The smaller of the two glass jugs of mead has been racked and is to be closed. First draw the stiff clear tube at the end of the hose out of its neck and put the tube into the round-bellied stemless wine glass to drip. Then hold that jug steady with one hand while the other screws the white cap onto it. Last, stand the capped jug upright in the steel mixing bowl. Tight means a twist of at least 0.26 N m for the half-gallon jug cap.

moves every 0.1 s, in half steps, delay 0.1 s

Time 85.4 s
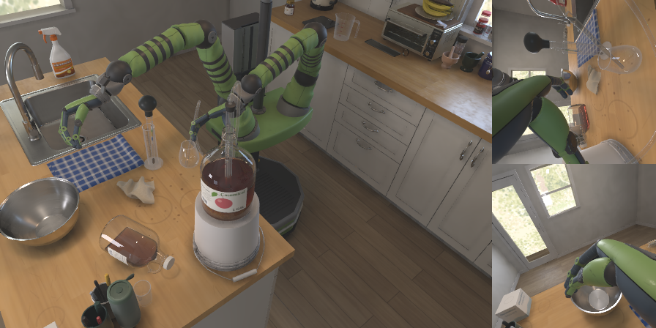C543 R380683461501565424401493492000t515535646i523545644m506544644e464650582 L478723516490564424599500487118t515535637i523380638m506380638e574663618

hold
hold
hold
hold
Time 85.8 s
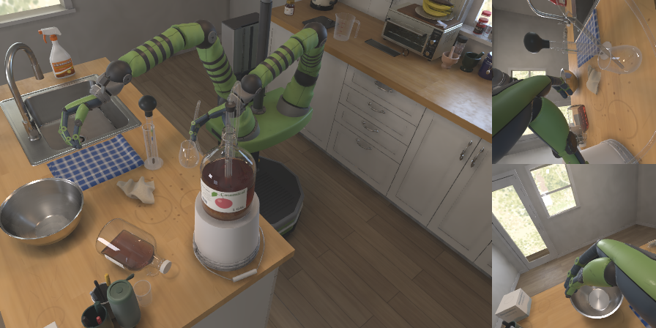C543 R380683461501565424401493492000t515535646i523545644m506544644e464650582 L478723516490564424599500487118t515535637i523380638m506380638e574663618

hold
hold
hold
hold
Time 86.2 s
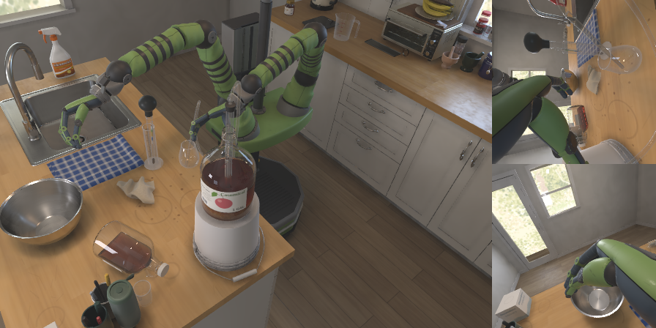C543 R380683461501565424401493492000t515535646i523545644m506544644e464650582 L478723516490564424599500487118t515535637i523380638m506380638e574663618

hold
hold
hold
hold
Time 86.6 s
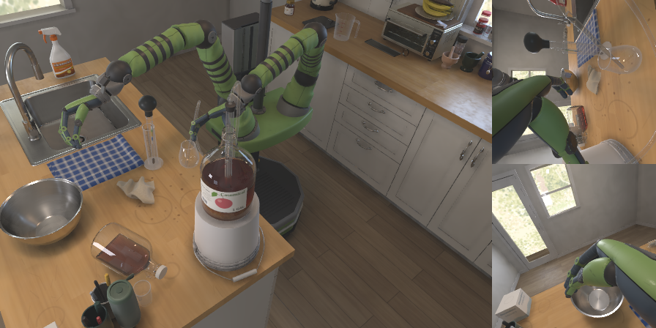C543 R380683461501565424401493492000t515535646i523545644m506544644e464650582 L478723516490564424599500487118t515535637i523380638m506380638e574663618

hold
hold
hold
hold
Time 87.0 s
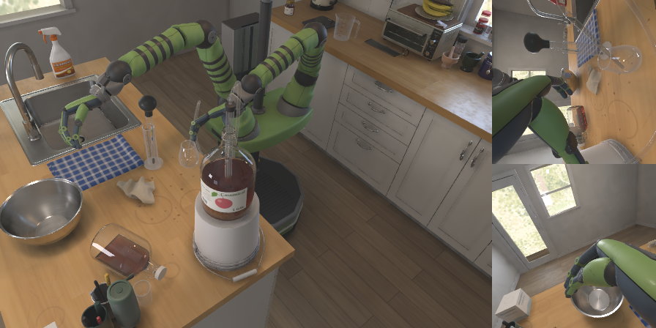C543 R380683461501565424401493492000t515535646i523545644m506544644e464650582 L478723516490564424599500487118t515535637i523380638m506380638e574663618

R501490502e497494497 L501490502e497494499
R501476502e497480497 L501476502e497480499
R501458504e497462497 L501458504e497462499
R501440504e499450498 L501440504e498450501
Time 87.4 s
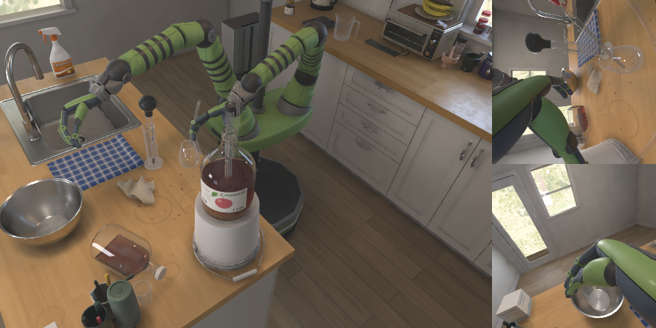C543 R380680461501565424401493492000t515535646i523545644m506544644e464648582 L478720515490564424599500487118t515535637i523380638m506380638e574661618

R501428504e499446498 L501430504e498444501
R501430504e499444496 L501432502e496444501
R500438504e497444497 L501438502e497444499
R501442502e497444497 L501442502e497444499
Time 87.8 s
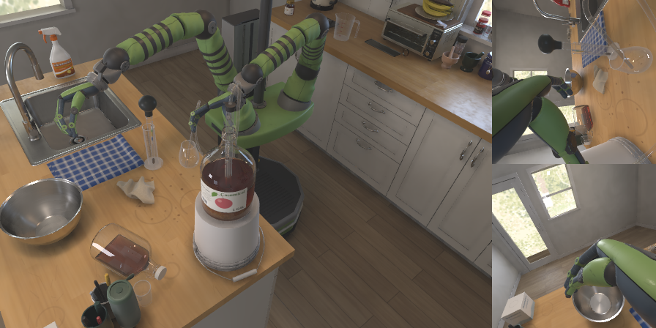C543 R380671461501565424401493492000t515535646i523545644m506544644e464641582 L478711516490564424599500487118t515535637i523380638m506380638e574654619

R501440502e497444497 L501442504e497444499
R501440504e497444497 L501442504e497444499
R501444504e499444498 L501444504e497444499
R501454504e499444498 L500456504e498448494
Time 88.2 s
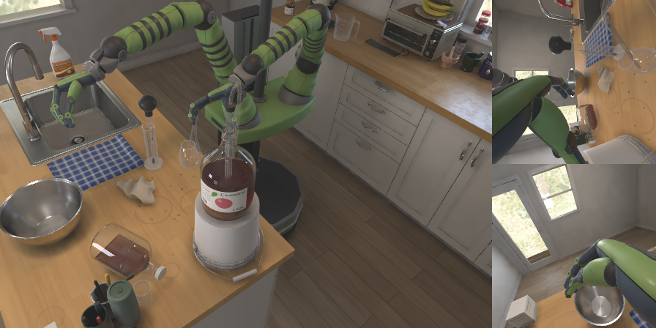C543 R380661461501565424401493492000t515535646i523545644m506545644e464630582 L478701516490564424599500487118t515535637i523380638m506380638e574643619

L501472502
hold
hold
hold
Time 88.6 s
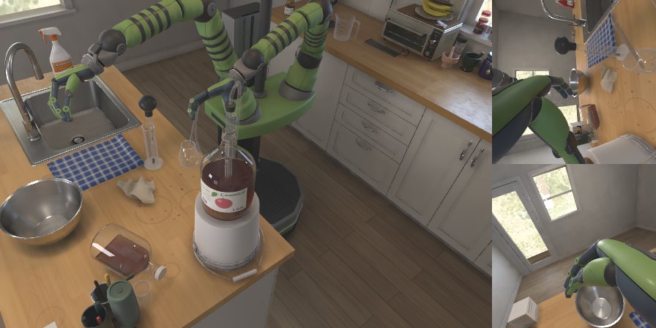C543 R380658461501565424401493492000t515535646i523545644m506544644e464625582 L478698515490564424599500487118t515535637i523380638m506380638e574639618

L501496504
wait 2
R498518501503502501500i500498499m500499500 L522496513
R495544498505504502500t500496501i500505500m500506501 L546494525
R491576495510506503500t500486501i502515500m500515501 L580490539
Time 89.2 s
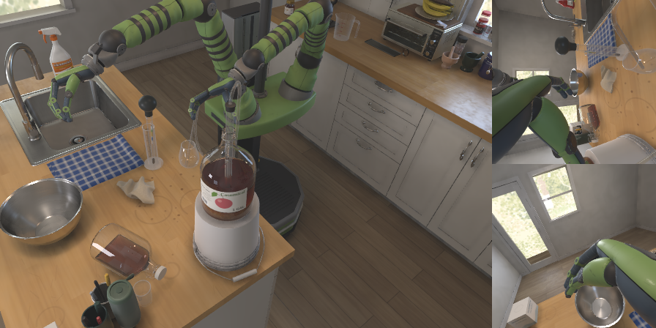C543 R379660461500566425401493493000t515534646i523546644m506546644e464626581 L481698517490564424599500487118t515535637i523380638m506380638e577637619

R488600492512506504500t500480500i501519500m500517499 L604488551
R486618491516508502500t500484500i499517500m500517499 L622488557
R485628489516510502500 L629486561
R484630487517510504500i499504500 L633488564
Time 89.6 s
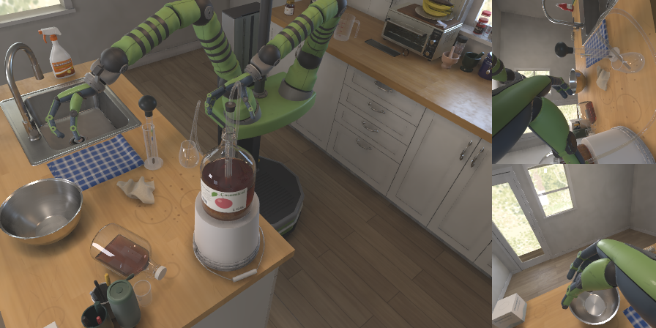C543 R377677459496571430400492497038t515514647i523567644m506567643e460628577 L498696524490564423599500487118t515535637i523380638m506380638e593632627

R484634487517510504500 L633486566
R484634487517510504500 L633488566
R484634487517510504500 L633488566
R482632488517510504500 L634488563
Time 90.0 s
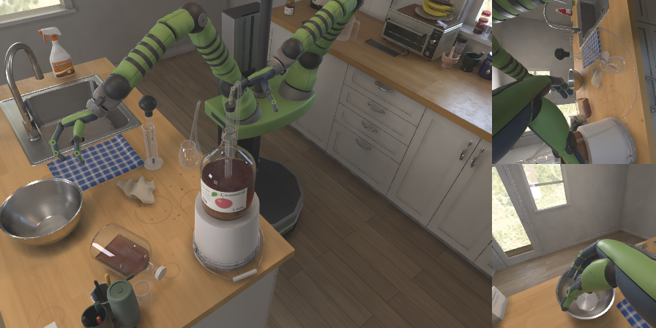C543 R374699457491577437401490501040t515513647i523568644m506568643e455633570 L518694534490564423599500487118t515535637i523380638m506380638e612630638

R483632490517510504500 L633488564e600502590
R483632490517510504500 L629488561
R484628487517508504500 L620488558
R485616489514508503500 L599490549
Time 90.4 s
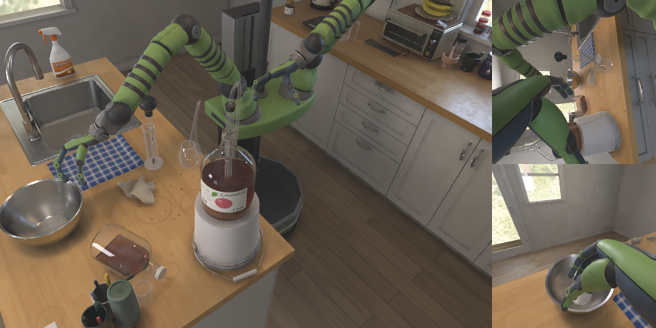C543 R371718455487582445401488505040t515513647i523568644m506568643e451638563 L536693542490564423599500487118t515535637i523380638m506380638e624631648

R490600487510506503500e472548451 L576492539
R491586488 L546494525
R493576488503502501500 L525496514
R494570490
